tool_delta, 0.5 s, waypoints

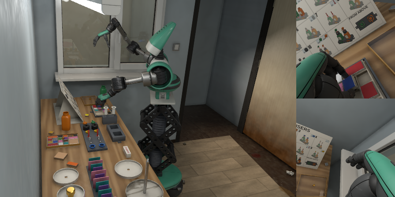R -350 411 2182, 0 100 0, -100 0 0, 96, tips 15 -12 123, 21 106 124, 4 106 125, -13 107 122, -28 104 102. L -337 898 2051, -24 97 3, 91 21 36, 13, tips 15 -28 124, 15 -67 125, 7 -45 63, -10 -43 56, -22 -42 51. Base. Camera 933, 3 36 93, 100 -9 0

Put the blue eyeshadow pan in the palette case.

R500499500500500499500 L497497492500500500509t500507500i500492500m500500502r500501502l500501501 B500500500
